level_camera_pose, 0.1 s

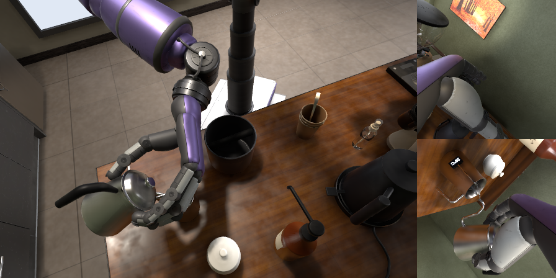R -212 488 169, -82 7 -57, 55 37 -75, 89, tips 26 28 218, 37 144 219, 7 143 220, -22 137 213, -48 151 191. L 417 203 285, -47 37 -80, -88 -13 46, 168, tips 26 19 216, 37 -182 218, 7 -183 219, -22 -184 213, -49 -181 180. Camera 721, -7 85 52, 100 8 0
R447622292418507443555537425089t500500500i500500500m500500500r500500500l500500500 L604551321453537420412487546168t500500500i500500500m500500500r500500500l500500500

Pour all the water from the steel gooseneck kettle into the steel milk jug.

R447622292418506443555538425075t500527496i499483498m500489498l500499500 L604551321453537420412486546168
